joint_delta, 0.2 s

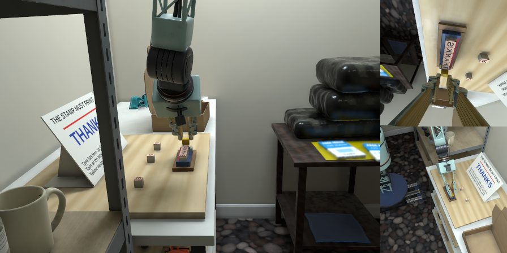R joints 45 51 116 -124 37 -15, 515 -724 96, 1 -71 -70, 100 1 0, 21. Torso joints 198. Base. Camera 400 249 400, 10 -96 -28, -100 -9 -5

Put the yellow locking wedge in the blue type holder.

R500501500500500501479 B500500500
